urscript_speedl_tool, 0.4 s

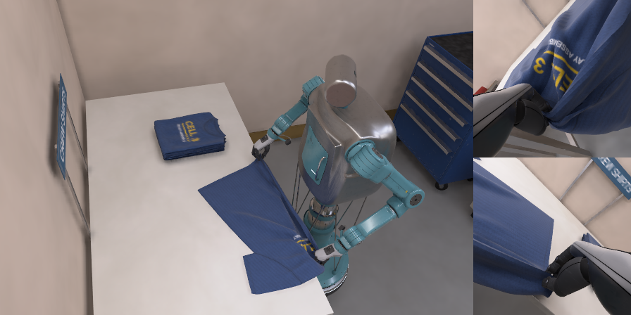R 175 1405 1444, -1 100 0, -96 0 -28, 0, tips 15 38 124, 21 53 126, 3 52 124. L 423 1538 915, -4 100 -4, 96 5 27, 0, tips 1 -61 112, 20 -43 123, 5 -63 129. Base. Camera 2258, 3 70 72, 100 -4 0

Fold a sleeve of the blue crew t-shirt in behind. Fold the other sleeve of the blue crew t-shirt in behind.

speedl(in_tool([0.000, 0.000, 0.000, 0.00, 0.00, 0.00]), a=5) # right
rq_move(255) # right
set_thumb([0.000, 0.000, 0.000]) # right
set_index([0.000, 0.000, 0.000]) # right
set_middle([0.000, 0.000, 0.000]) # right
speedl(in_tool([0.000, 0.002, 0.007, 0.00, 0.00, 0.00]), a=5) # left
rq_move(255) # left
set_thumb([0.000, 0.004, 0.004]) # left
set_index([0.000, 0.000, 0.000]) # left
set_middle([0.000, 0.000, 0.000]) # left
set_base([0.000, 0.000, 0.000])
